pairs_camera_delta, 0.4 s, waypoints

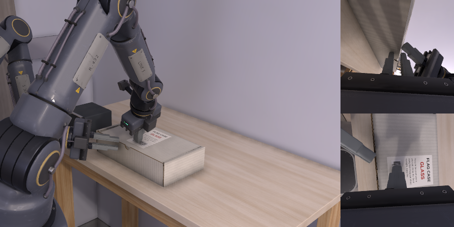R -93 69 1290, -14 65 75, 69 -48 55, 0. L -161 87 1283, 98 14 17, 18 -96 -20, 14. Base. Camera 598, 2 -94 -35

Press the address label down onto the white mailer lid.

R: position x=-1 y=-3 z=-10 rotation rx=-0.7 ry=-0.4 rz=+0.4 | L: position x=-8 y=-3 z=-2 rotation rx=+0.1 ry=+0.0 rz=-0.1 | base forward=+0 left=+0 turn_left=+0.0
